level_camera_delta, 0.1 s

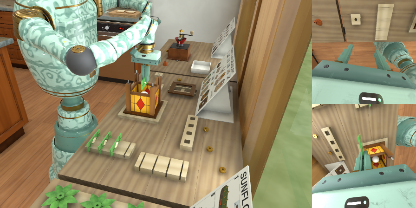R -33 418 910, -1 100 0, -96 -1 26, 3. L -54 427 1457, 2 100 1, -49 2 -87, 64. Base. Camera 1468, 1 51 86, 100 -3 0

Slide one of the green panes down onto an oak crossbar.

R523499564501500499497 L500500500500500500500 B500500500
